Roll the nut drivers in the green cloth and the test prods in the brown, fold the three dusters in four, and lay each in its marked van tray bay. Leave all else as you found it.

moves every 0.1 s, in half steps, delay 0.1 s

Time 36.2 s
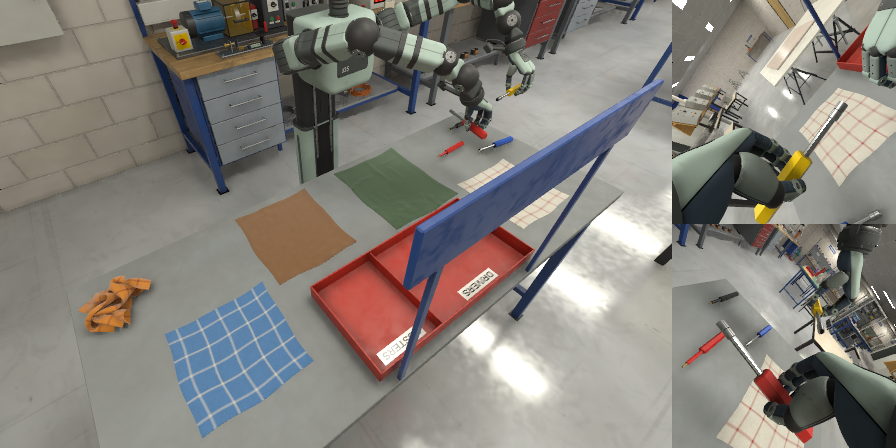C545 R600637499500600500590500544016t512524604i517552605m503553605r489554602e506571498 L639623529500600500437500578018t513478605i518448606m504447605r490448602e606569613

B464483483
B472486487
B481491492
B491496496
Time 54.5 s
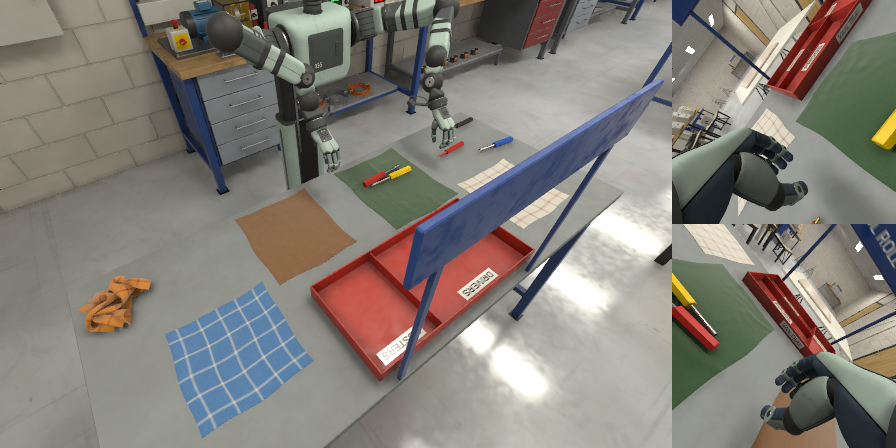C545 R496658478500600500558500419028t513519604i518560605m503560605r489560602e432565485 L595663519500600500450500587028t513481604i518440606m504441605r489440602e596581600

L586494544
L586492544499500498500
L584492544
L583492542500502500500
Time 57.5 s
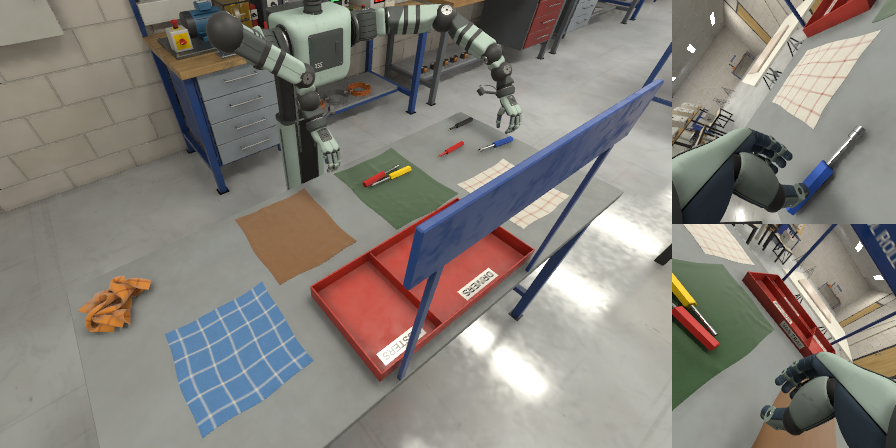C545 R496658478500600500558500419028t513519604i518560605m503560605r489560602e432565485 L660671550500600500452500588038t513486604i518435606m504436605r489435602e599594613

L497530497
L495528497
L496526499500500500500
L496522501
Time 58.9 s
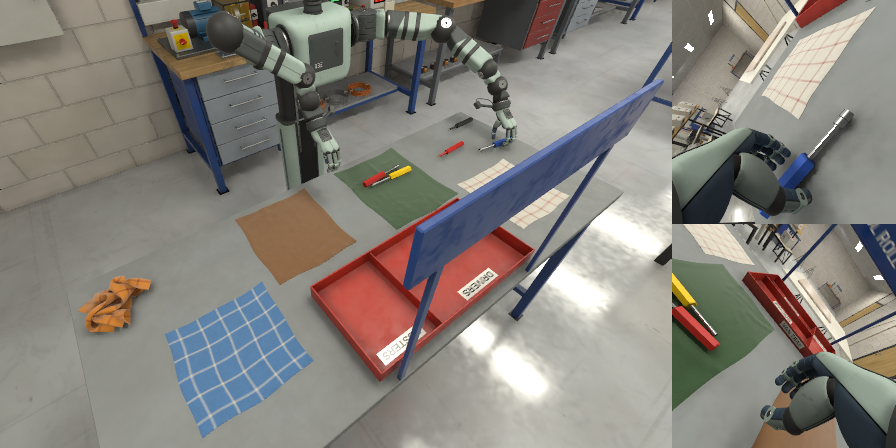C545 R496658478500600500558500419028t513519604i518560605m503560605r489560602e432565485 L660683549500600500452500588044t513489604i518432606m504432605r489432602e599601608

L496506501
L496506499500500500500
L497504499
L498504501
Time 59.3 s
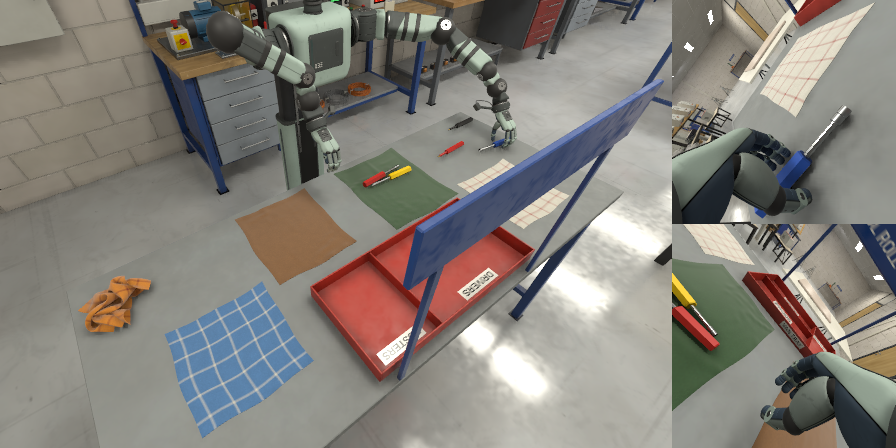C545 R496658478500600500558500419028t513519604i518560605m503560605r489560602e432565485 L660684549500600500452500588044t513489604i518432606m504432605r489432602e599602608

L496506501
L496508501
L496498501
hold
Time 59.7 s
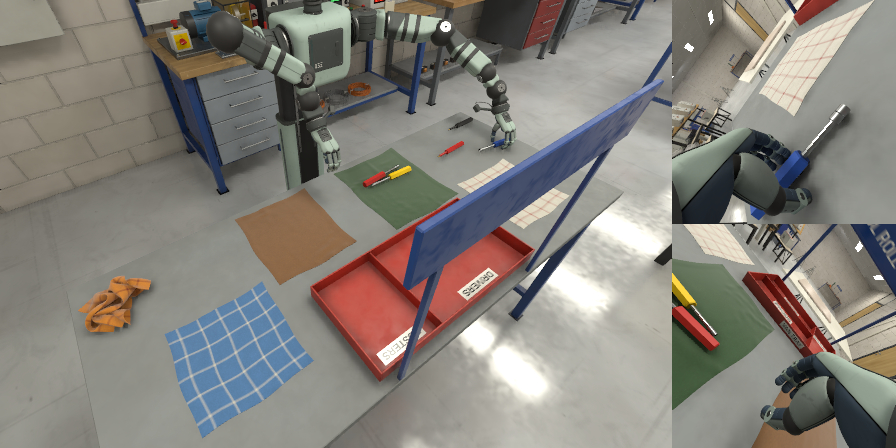C545 R496658478500600500558500419028t513519604i518560605m503560605r489560602e432565485 L660686549500600500452500588044t513489604i518433606m504432605r489432602e598603607

Li500499499
Li500500499
hold
hold
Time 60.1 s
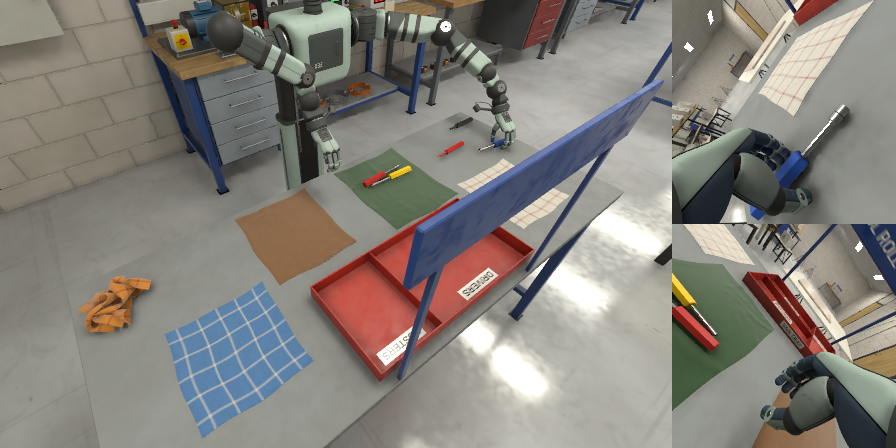C545 R496658478500600500558500419028t513519604i518560605m503560605r489560602e432565485 L660686549500600500452500588044t513489604i518432605m504432605r489432602e598603607

L499496503t500499500i500501500r500501500
Lt500495500i500504500m500504500r500504500
L496496501i500505500m500505500r500505500
Lt500495500m500505500r500505500
Lt500496500i500504500m500505500r500505500
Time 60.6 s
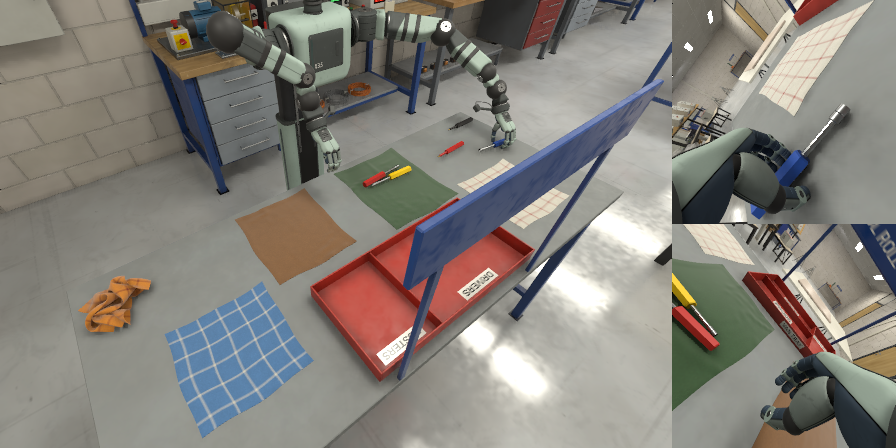C545 R496658478500600500558500419028t513519604i518560605m503560605r489560602e432565485 L660685549500600500452500588037t513486604i518436605m504436605r489436602e599603607

Lt500496500i500504500m500505500r500505500
Lt500496500i500504500m500505500r500505500
Lt500496500i500504500m500505500r500505500
Lt500496500i500503500m500505500r500505500
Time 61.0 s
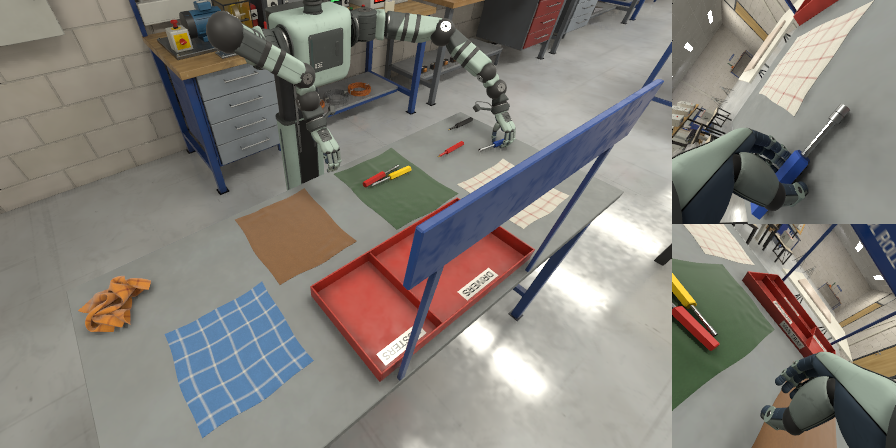C545 R496658478500600500558500419028t513519604i518560605m503560605r489560602e432565485 L660685549500600500452500588027t513481605i518441605m504442605r489441602e599603607

Lt500496500i500504500m500505500r500505500
Lt499496500m500505500r500505500
Lt499500500i500503501m500501500r500505500
Li500504501r500500499
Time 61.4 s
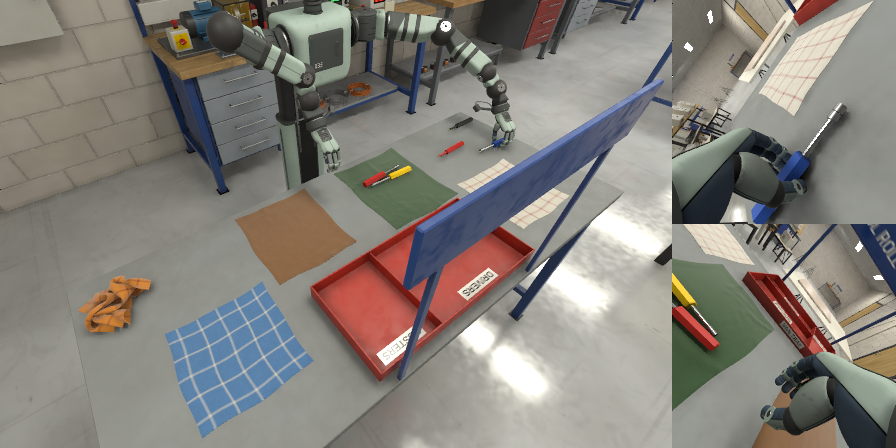C545 R496658478500600500558500419028t513519604i518560605m503560605r489560602e432565485 L660685549500600500452500588021t513479605i518444605m504446606r489446602e599603607

Li500505500r500499500
Li500507500
Lt500492498i500504498m500502499r500501500
L498494501t501484496i500507497m500504498r500502499
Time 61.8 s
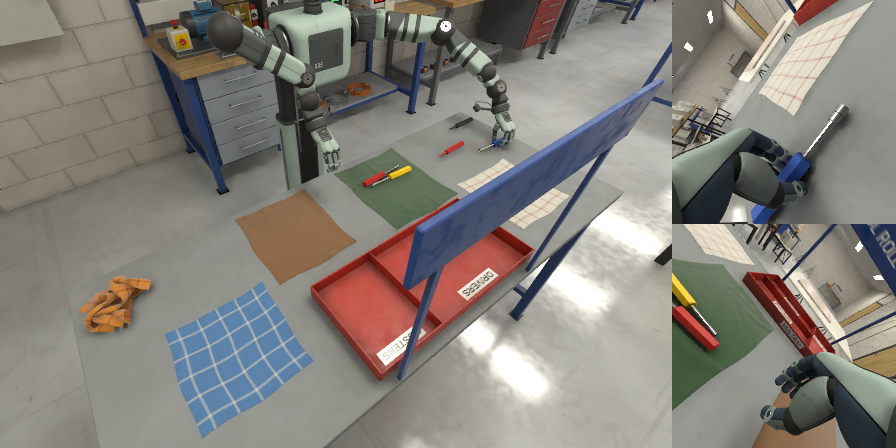C545 R496658478500600500558500419028t513519604i518560605m503560605r489560602e432565485 L660685549500600500452500588021t512481605i518448606m504446605r489446602e599603607

L498484501t503477493i499510496m500506498r501503499
L496474501i499511496
L496468501m500506498
L494466500t501482494i500512496r500503499
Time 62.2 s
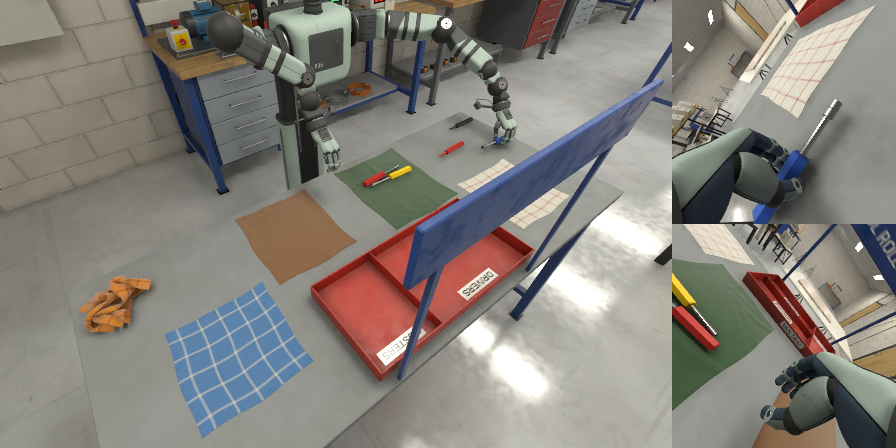C545 R496658478500600500558500419028t513519604i518560605m503560605r489560602e432565485 L660681549500600500452500588016t514476604i517448605m504448605r490447602e599600609

L487462498
L479456494
L475454493
L473454496
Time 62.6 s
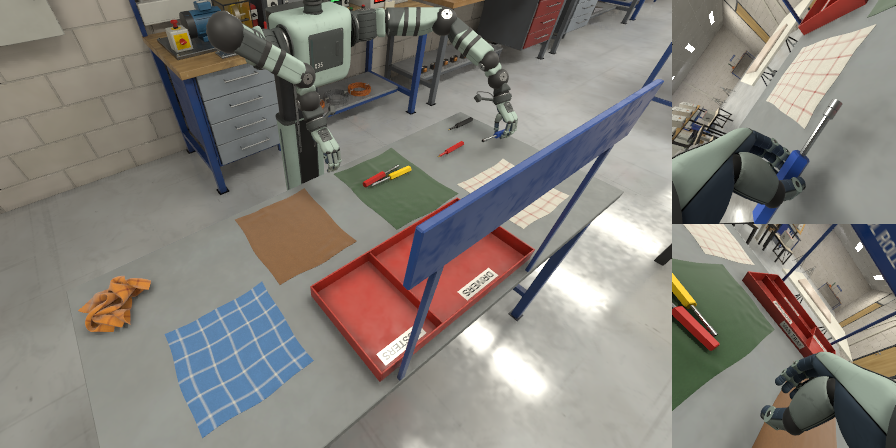C545 R496658478500600500558500419028t513519604i518560605m503560605r489560602e432565485 L657673548500600500452500588016t514476604i518448605m504448605r489447602e599593613

L475456493
L470458491
L446472484
L421486475500498500500
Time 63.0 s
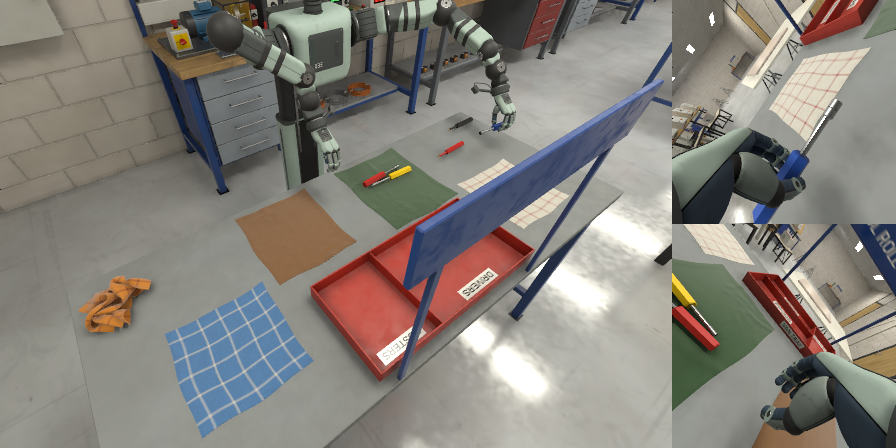C545 R496658478500600500558500419028t513519604i518560605m503560605r489560602e432565485 L649665546500600500452500588016t514476604i518448605m504448605r489447602e598587617

L407494471500496500500
L404496470e499496509
L407496471501498502500
L407496471501498502500
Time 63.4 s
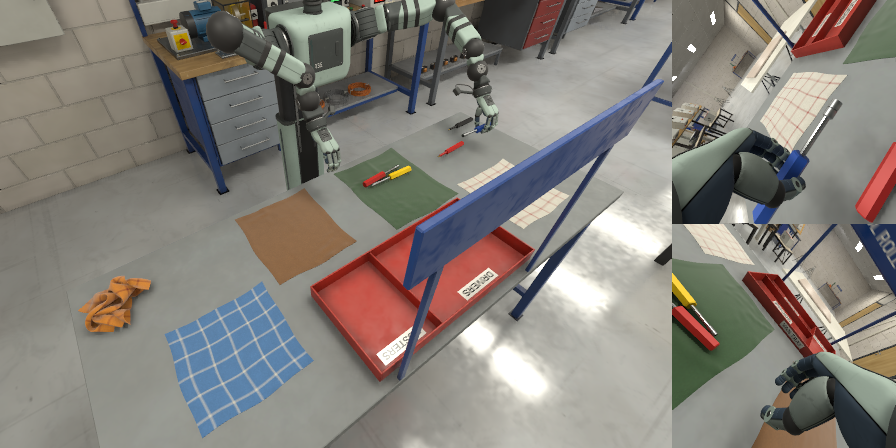C545 R496658478500600500558500419028t513519604i518560605m503560605r489560602e432565485 L629665539500600500450500586016t514476604i518448605m504448605r489447602e598585620

L406494470500498500500
L407496471500498500500
L407496471500498500500
L407496471500498500500
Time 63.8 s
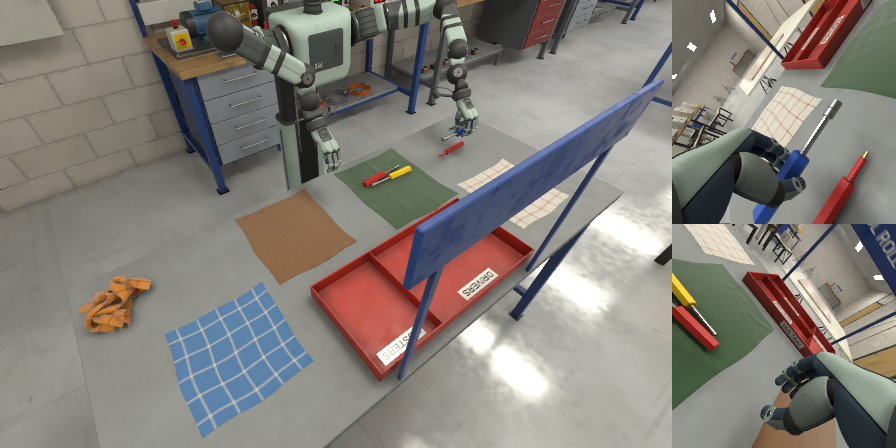C545 R496658478500600500558500419028t513519604i518560605m503560605r489560602e432565485 L612664533500600500449500586016t514476604i518448605m504448605r489447602e598583617

L407496471500498500500e495490447
L407496471501498502500e493490439
L407496473501498502500e488488430
L407496471500498500500t499482495
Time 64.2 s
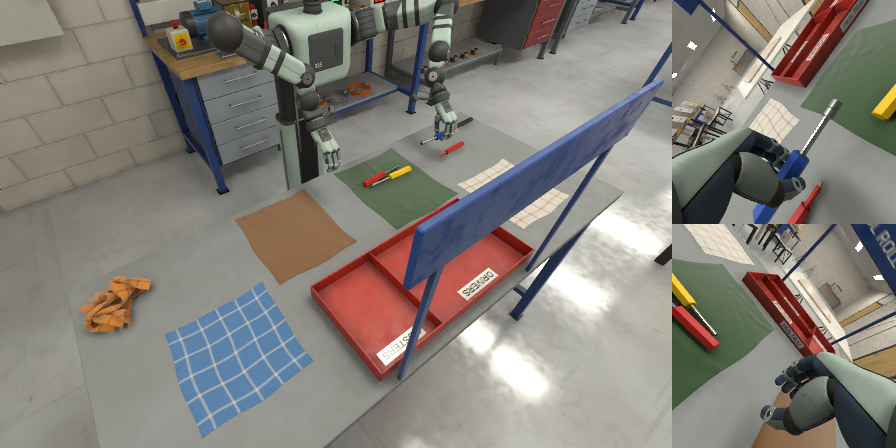C545 R496658478500600500558500419028t513519604i518560605m503560605r489560602e432565485 L590664526500600500447499585016t514476604i518448605m504448605r489447602e596579603

L405498472500498500500
L405496472500496500500
L407496473
L412498474500498500500
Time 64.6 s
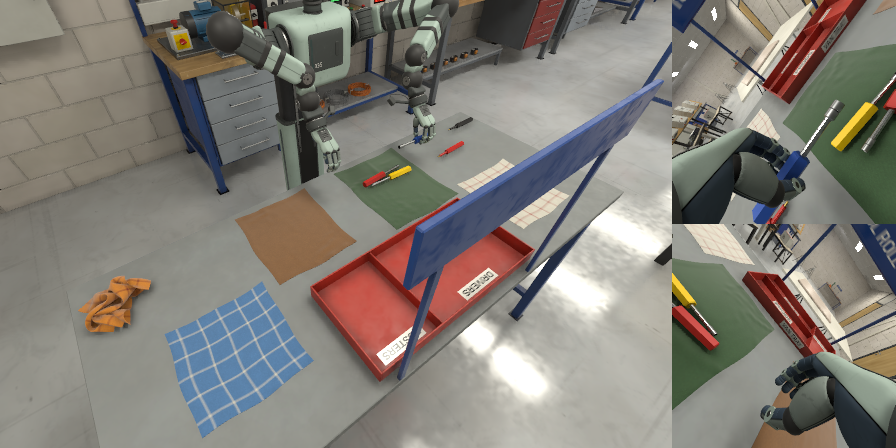C545 R496658478500600500558500419028t513519604i518560605m503560605r489560602e432565485 L570663519500600500445500584016t513477605i518448605m504448605r489447602e588575583

L428506479
L447512486t501481494
L456514489e474516458
L459516490
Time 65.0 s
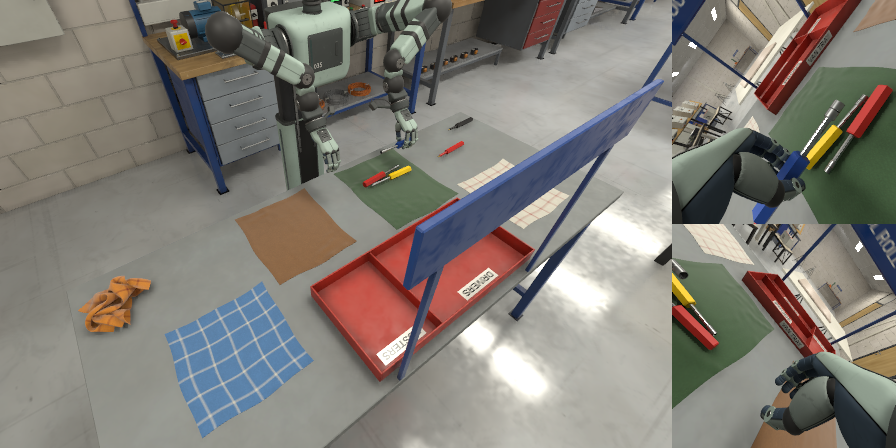C545 R496658478500600500558500419028t513519604i518560605m503560605r489560602e432565485 L557666515500600500445500583016t513477604i518448605m504448605r489447602e580575570

L459516490
L456514489
L456516489
L461514490
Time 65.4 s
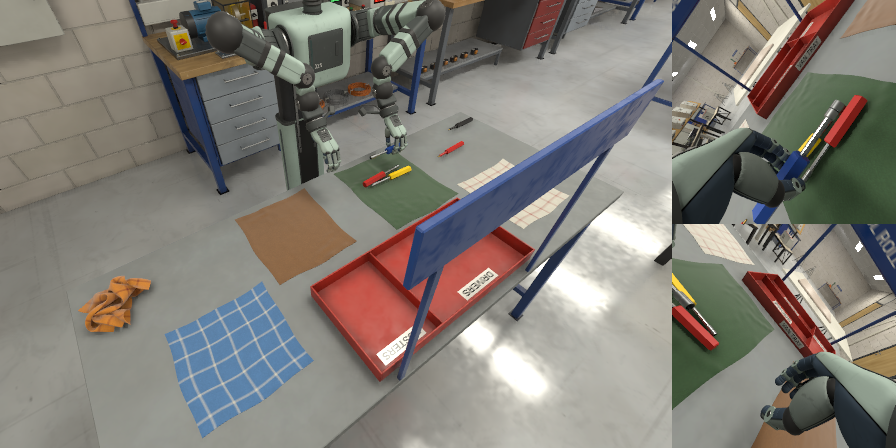C545 R496658478500600500558500419028t513519604i518560605m503560605r489560602e432565485 L548669512500600500445500583016t513476604i518448605m504448605r489447602e573578561

L477508495
L492502501
hold
hold
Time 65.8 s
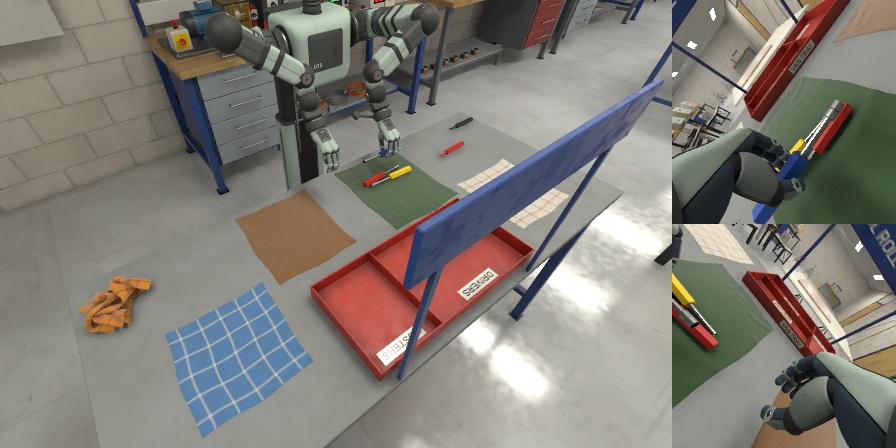C545 R496658478500600500558500419028t513519604i518560605m503560605r489560602e432565485 L545671511500600500445500583016t513476604i518448605m504448605r489447602e570579559

hold
hold
L503498503
hold
hold
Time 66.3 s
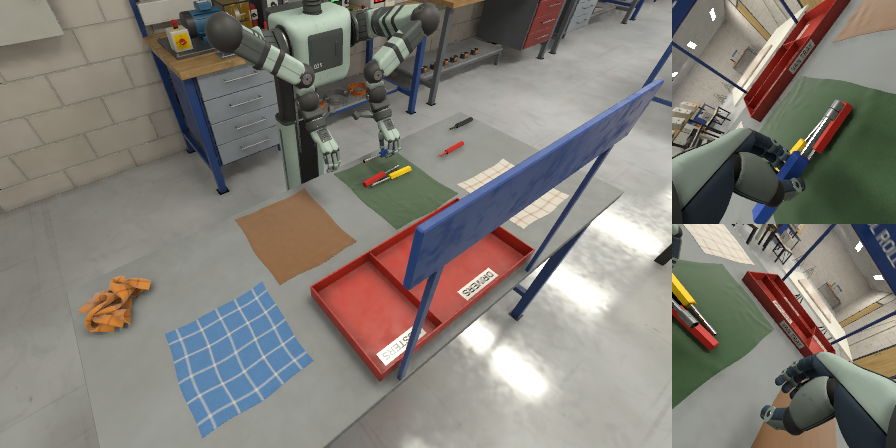C545 R496658478500600500558500419028t513519604i518560605m503560605r489560602e432565485 L545671511500600500445500583016t513476604i518448605m504448605r489447602e570579559

L501498504
hold
hold
L496520501
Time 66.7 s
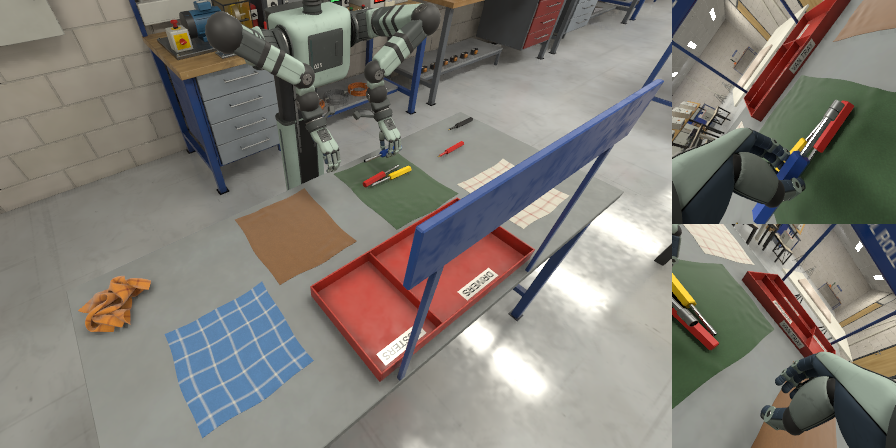C545 R496658478500600500558500419028t513519604i518560605m503560605r489560602e432565485 L545671511500600500445500583016t513476604i518448605m504448605r489447602e570579559

L494538500499502503500
L494538502
L499528503
L499524503
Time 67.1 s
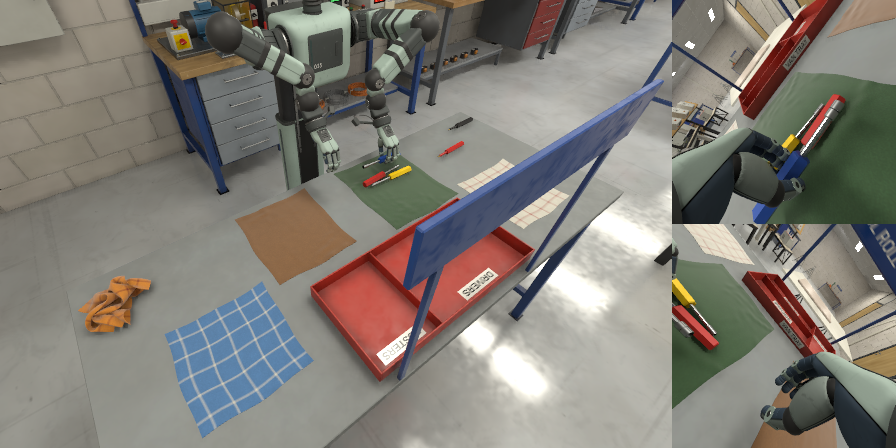C545 R496658478500600500558500419028t513519604i518560605m503560605r489560602e432565485 L544678511499600500445500584016t513476604i518448605m504448605r489447602e570585557

L499522504t502481494i498511496m500506497e503528495
L499514504e504518499
Le503504501
hold
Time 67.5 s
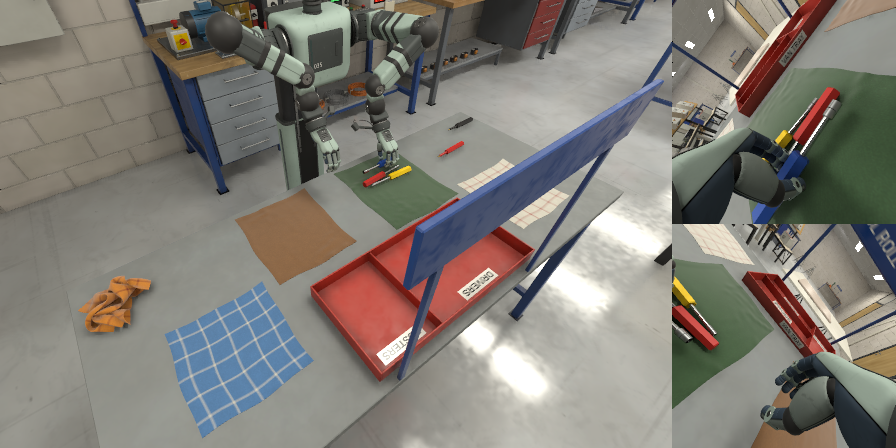C545 R496658478500600500558500419028t513519604i518560605m503560605r489560602e432565485 L544682511499600500445500584016t513476604i517448605m503448605r489447602e570588557

L499498503
hold
L499502503
L501506502
L501508502
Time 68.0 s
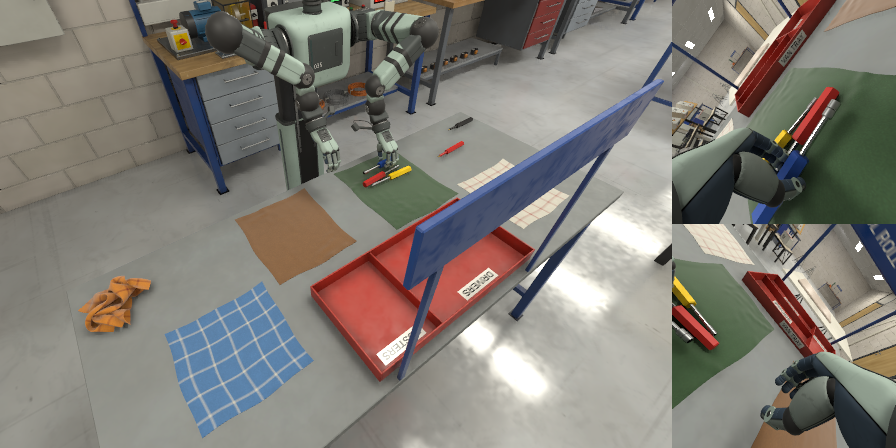C545 R496658478500600500558500419028t513519604i518560605m503560605r489560602e432565485 L544682511499600500446500584016t514476604i516448605m503448604r489448602e570588557

L501506502
L499506503
L499508503
L501508502499500498500
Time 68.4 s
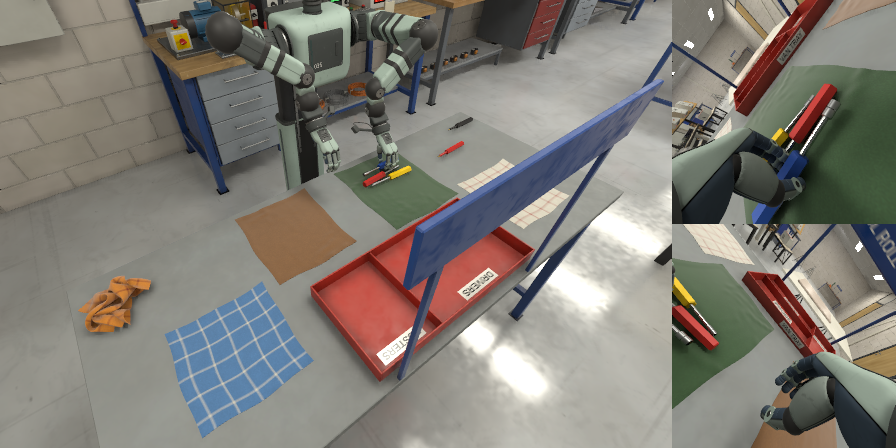C545 R496658478500600500558500419028t513519604i518560605m503560605r489560602e432565485 L544684511499600500446500584016t514476604i516448605m503448604r489448602e570589556

L501508504t500481493
L499508504
L501498502t501480493i501512496m500505499
L499498504
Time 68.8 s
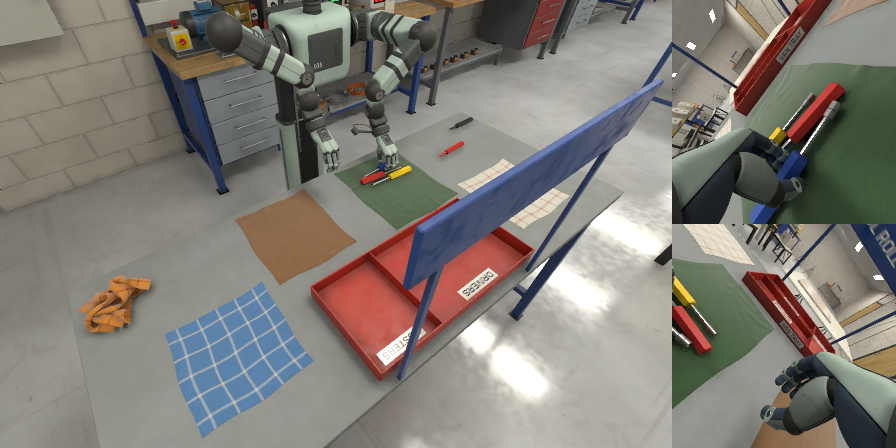C545 R496658478500600500558500419028t513519604i518560605m503560605r489560602e432565485 L544686511500600499445501584015t513476604i516448605m503448604r489448602e570591556

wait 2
L499498503
hold
Lm501506498
Lt501484495i499510497m501504498r500501500
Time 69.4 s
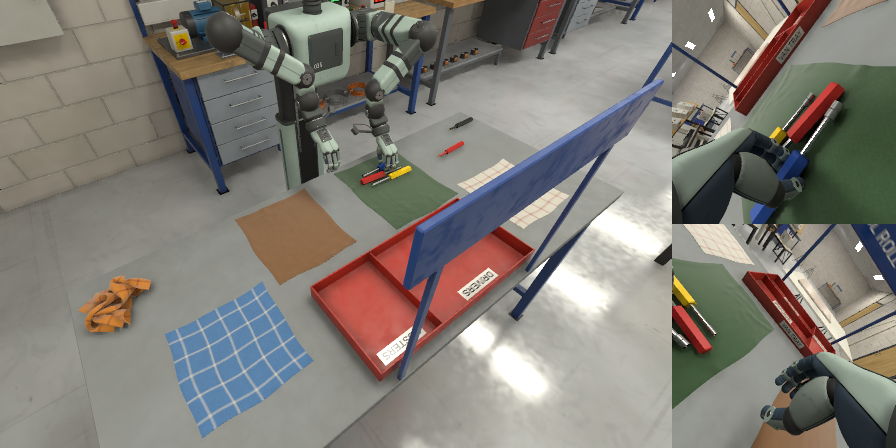C545 R496658478500600500558500419028t513519604i518560605m503560605r489560602e432565485 L544685511500600500446500584015t513476604i518448605m504448605r489447602e569590556

Lt500493498i499502499m500498499r500497500
Lt499503500i499494500m500493500r500495500
Lt499505500i500493500m500493500r500495500
Lt499506501i500493500m500494501r500495500
Li500495500
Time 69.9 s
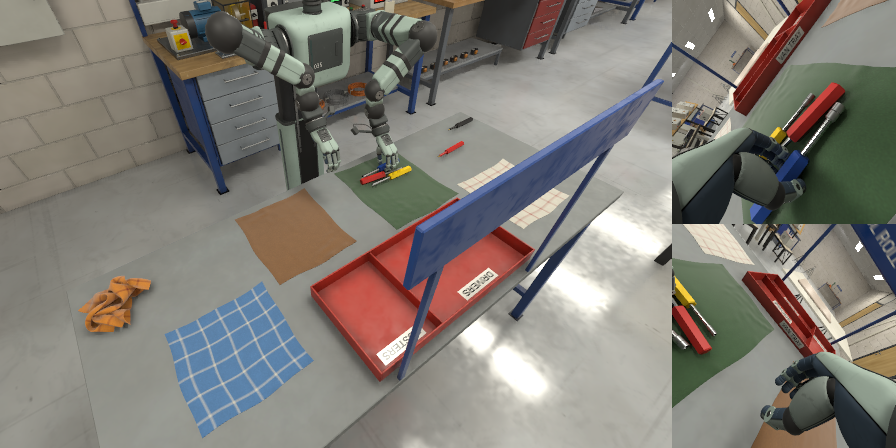C545 R496658478500600500558500419028t513519604i518560605m503560605r489560602e432565485 L544685511500600500446500584026t513480604i518441605m503441605r489442602e569590556

Lt500501500i500498500m500499500
hold
Li500501500m500499500
hold
Li500501500
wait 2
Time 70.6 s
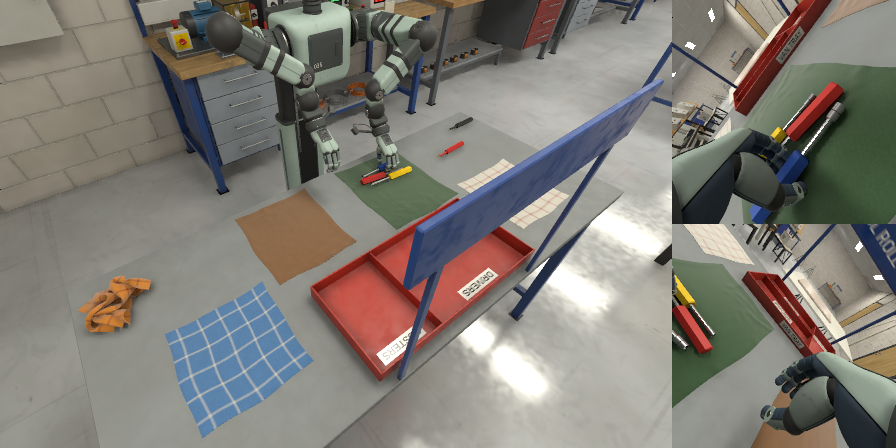C545 R496658478500600500558500419028t513519604i518560605m503560605r489560602e432565485 L544685511500600500446500584028t512481604i518440605m503440605r489440602e569590556

L501486504
L501474504
L501470502
L499472503
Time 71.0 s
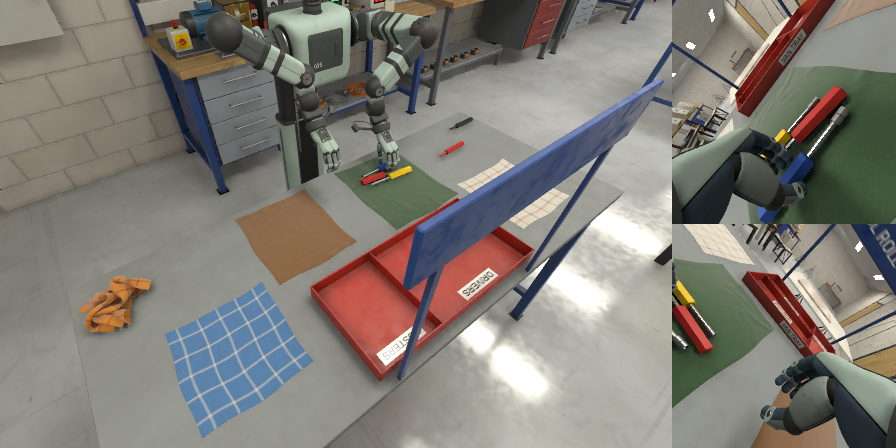C545 R496658478500600500558500419028t513519604i518560605m503560605r489560602e432565485 L544681511500600500445500584028t512481604i518440605m503440605r489440602e570587556

L499482503
Lm500501500
hold
hold
R508508518t500498500i500502500m500502500r500502500 L504486513t500502500i500498500m500498500r500498500
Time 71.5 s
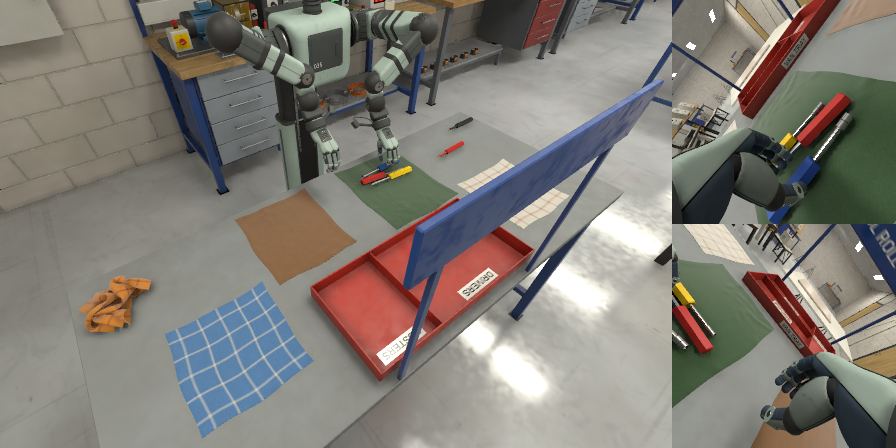C545 R496658478500600500558500419028t513519604i518560605m503560605r489560602e432565485 L544679511500600500446500584028t512481604i518440605m503440605r489440602e570585557

R517518532 L507472523502498499500
R521520539 L509466527
R522520541 L509470527
R522522541 L507484529500498500500
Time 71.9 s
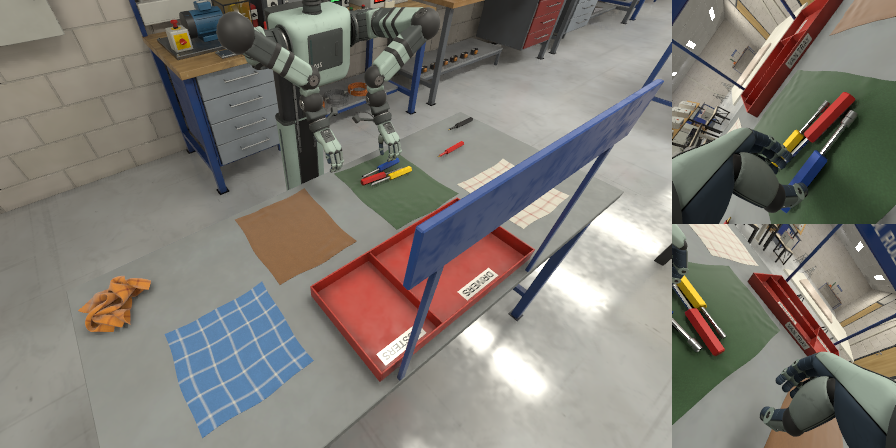C545 R498662483500600500558500419031t512518604i518562605m503562605r489562602e441565485 L546675514500600501445500583031t512483604i518439605m503439605r489438602e571581559

R524526543 L507500534
R524528543 L505506536500498500500
R524526543 L506508538500498500500
R524526543 L507508540500498500500
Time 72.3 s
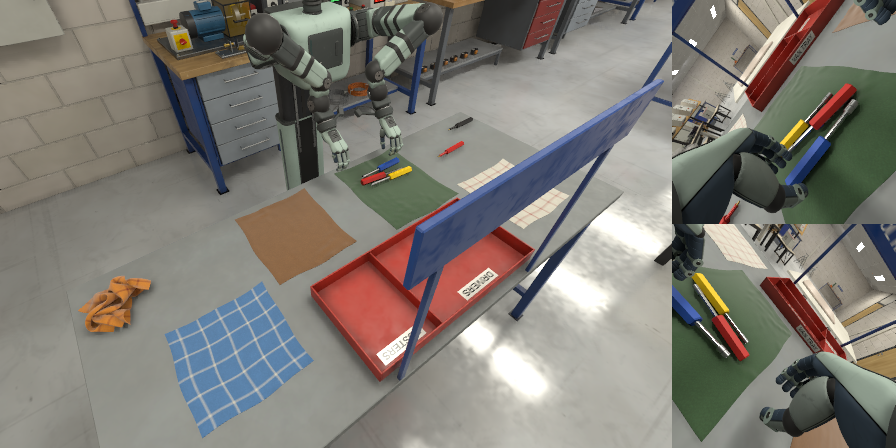C545 R503668491500600500558500419032t512517604i518562605m503562605r489562602e458566487 L547673521500600500444500583032t512483604i518438605m503439605r489438602e573579561

R525526544 L506506538500498500500e513512508
R524526543 L505506536500496500500
R521526539 L505508534
R512516525499498498500 L503506522
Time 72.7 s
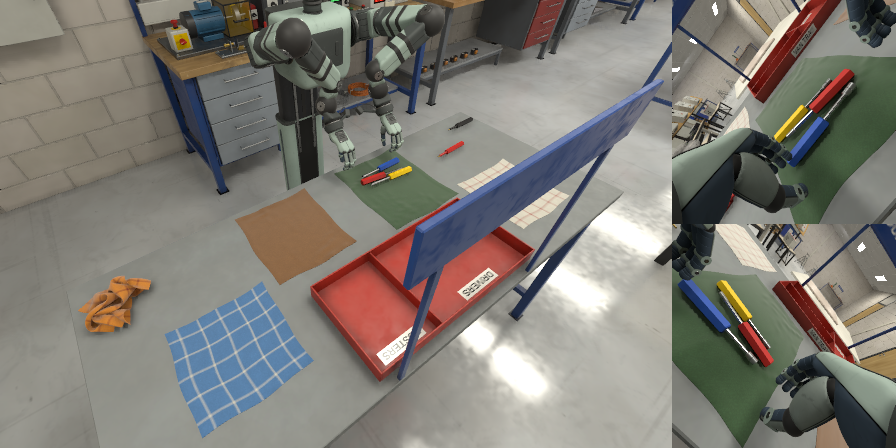C545 R510674501499600500558500419032t512517604i518562605m503562605r489562602e478572494 L549675529500600500442500581032t512483604i518438605m503439605r489438602e575581562

R503504510 L501500508
R497500503500500500500
L496498501
hold
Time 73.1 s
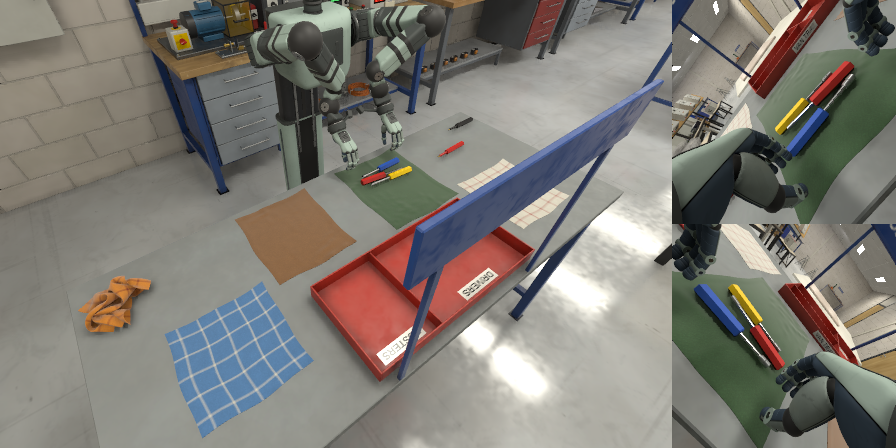C545 R511676503500600500558500419032t512517604i518562605m503562605r489562602e480573494 L549676531500600500442500581032t512483604i518438605m503439605r489438602e575581563

hold
hold
L496500501
R500498500
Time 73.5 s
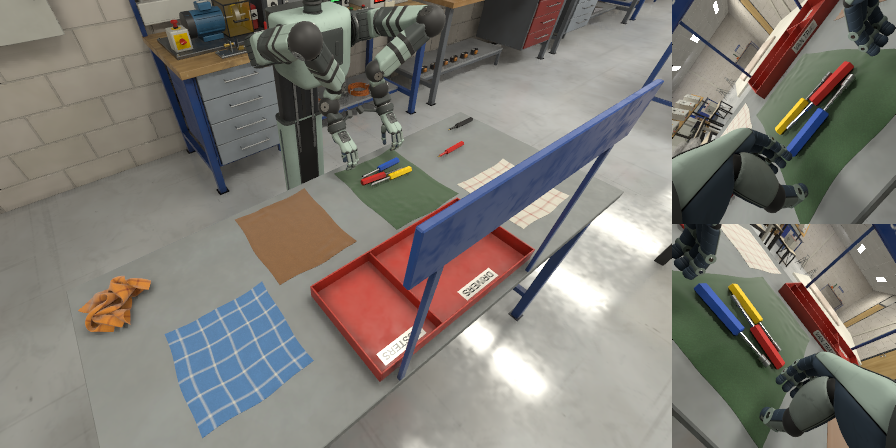C545 R511676504500600500558500419032t512517604i518562605m503562605r489562602e480573494 L549676531500600501442500581032t512483604i518438605m503439605r489438602e575581563

hold
hold
hold
R499508503e498514492 L498506501
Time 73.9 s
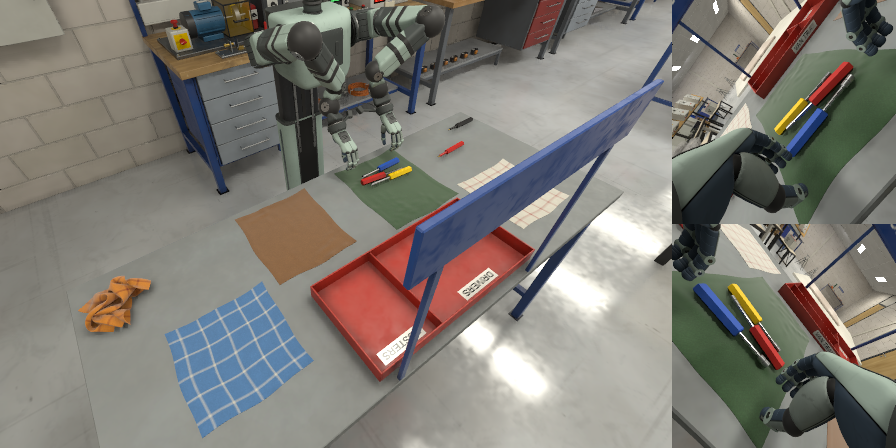C545 R511676503500600500559500419032t512517604i518562605m503562605r489562602e480573494 L549676531500600501442500581032t512483604i518438605m503439605r489438602e575581562

R499516503e499522490 L498514501
R498518501 L500518500
R496518501 L500518500
R497518503 L500518500
